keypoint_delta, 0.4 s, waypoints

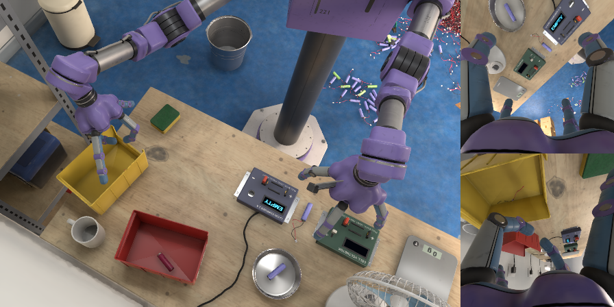R -273 1062 497, 32 92 -24, 94 -34 -3, 24, tips 0 -22 163, 143 0 160, 0 22 163, -146 0 157. L 325 936 290, 0 100 0, -82 0 57, 195, tips 0 110 179, 110 0 179, 0 -110 179, -110 0 179. Camera 1261, 5 91 40, 100 -5 0

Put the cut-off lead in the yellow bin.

R506482510500501502508497502t500500500i503500497m500500500r499500500 L500500500500500500500500500
